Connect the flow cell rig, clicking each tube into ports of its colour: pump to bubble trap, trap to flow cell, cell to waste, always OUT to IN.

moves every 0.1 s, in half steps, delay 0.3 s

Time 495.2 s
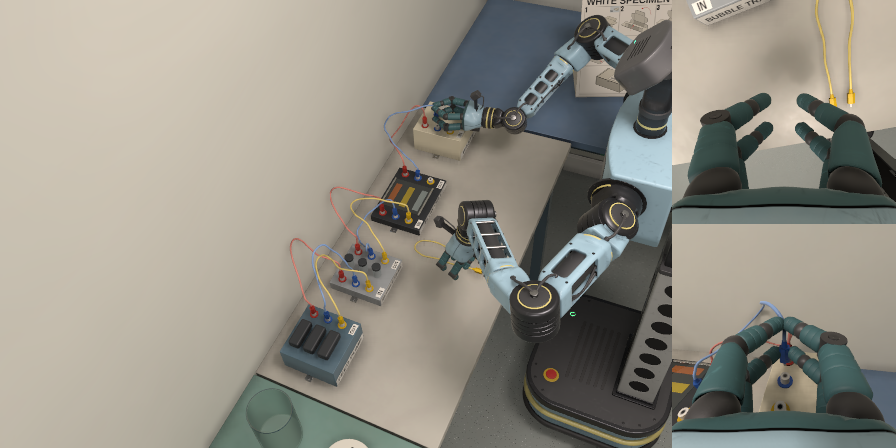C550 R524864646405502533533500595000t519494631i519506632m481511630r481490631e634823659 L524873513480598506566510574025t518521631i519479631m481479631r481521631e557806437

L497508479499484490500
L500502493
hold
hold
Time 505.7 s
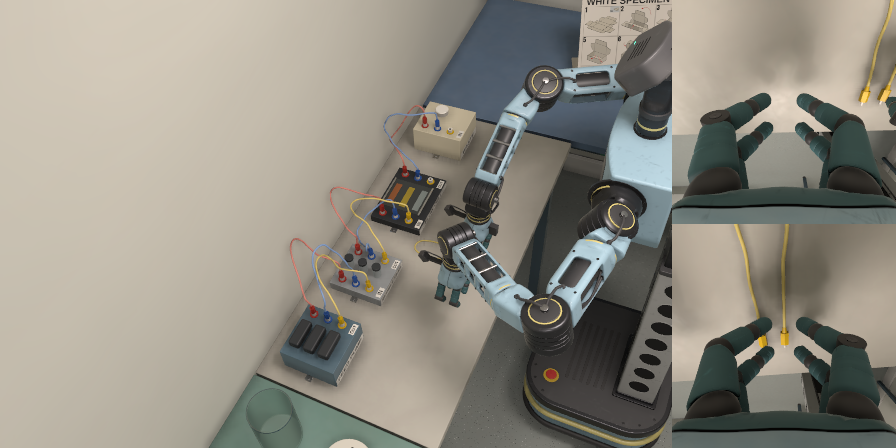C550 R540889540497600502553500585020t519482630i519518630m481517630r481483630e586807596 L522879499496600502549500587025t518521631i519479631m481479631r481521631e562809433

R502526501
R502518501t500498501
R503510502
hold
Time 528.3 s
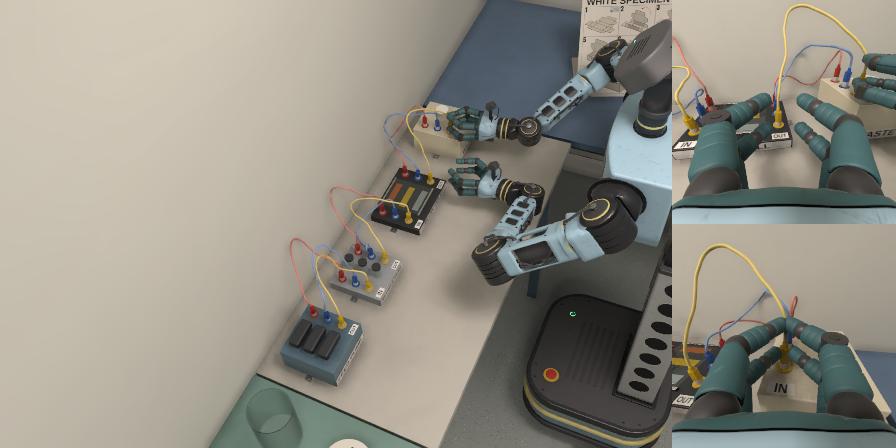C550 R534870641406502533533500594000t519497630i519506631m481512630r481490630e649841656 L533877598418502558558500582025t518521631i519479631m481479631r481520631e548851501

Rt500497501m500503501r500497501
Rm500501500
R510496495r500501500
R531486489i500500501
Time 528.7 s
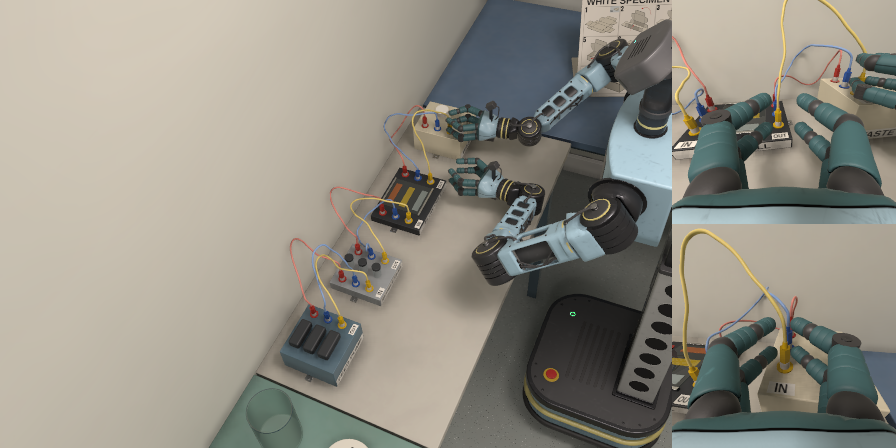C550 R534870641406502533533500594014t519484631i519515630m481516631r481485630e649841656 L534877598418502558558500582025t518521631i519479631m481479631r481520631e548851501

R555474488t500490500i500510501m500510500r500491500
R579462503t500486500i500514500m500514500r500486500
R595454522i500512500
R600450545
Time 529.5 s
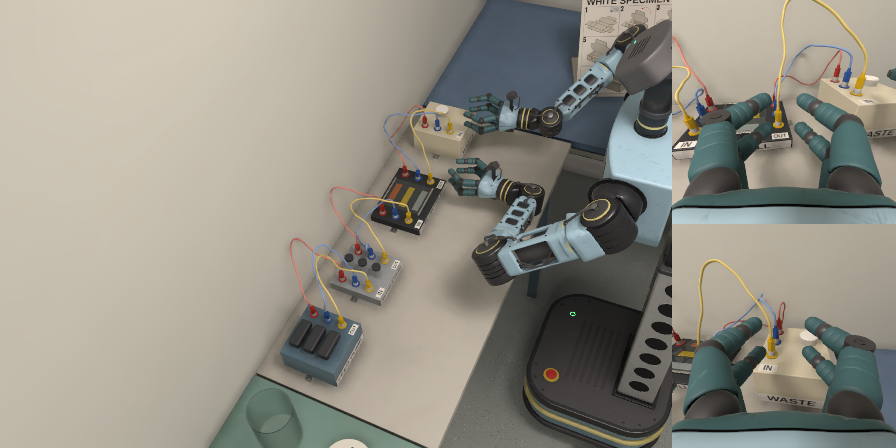C550 R550863644406502533533500594045t519469631i519530631m481530631r481470631e663832659 L534877598418502558558500582025t518521631i519479631m481479631r481520631e548851501

R531484518
R515492507
hold
hold
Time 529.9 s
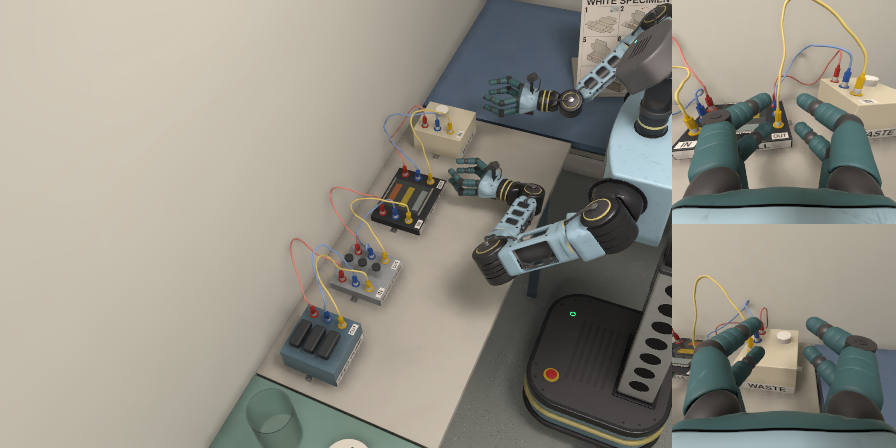C550 R563857651406502533533500594046t519469631i519531631m481531631r481469631e677818659 L534877598418502558558500582025t518521631i519479631m481479631r481520631e548851501

R501498498
hold
R501498498
hold
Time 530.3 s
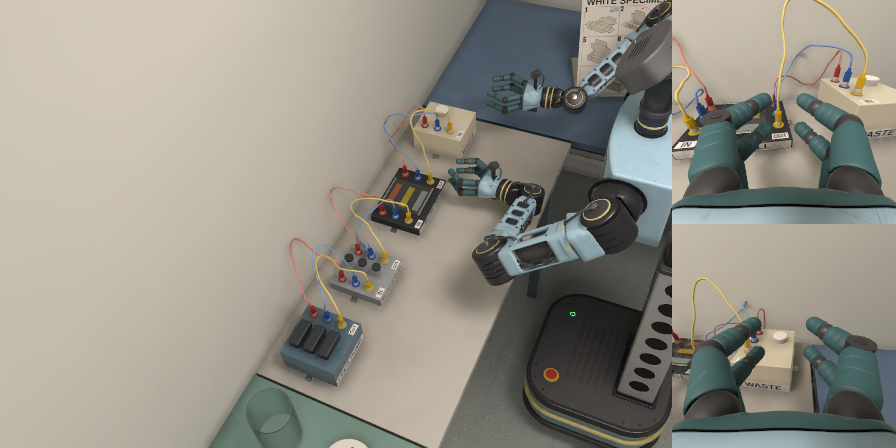C550 R565856653406502533533500594046t519469631i519531631m481531631r481469631e679816659 L533877598418502558558500582025t518521631i519479631m481479631r481520631e548851501

hold
hold
hold
hold
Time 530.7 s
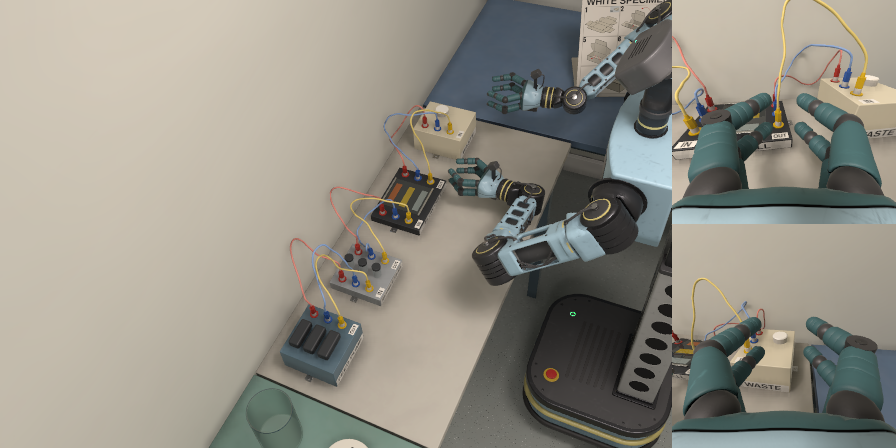C550 R565856653406502533533500594046t519469631i519531631m481531631r481469631e679816659 L534877598418502558558500582025t518521631i519479631m481479631r481520631e548851501

hold
hold
hold
hold
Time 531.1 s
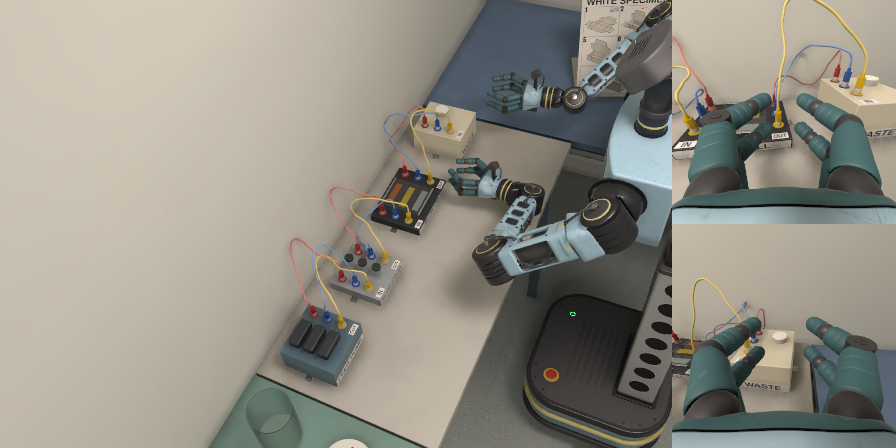C550 R565856653406502533533500594046t519469631i519531631m481531631r481469631e679816659 L533877598418502558558500582025t518521631i519479631m481479631r481520631e548851501

done
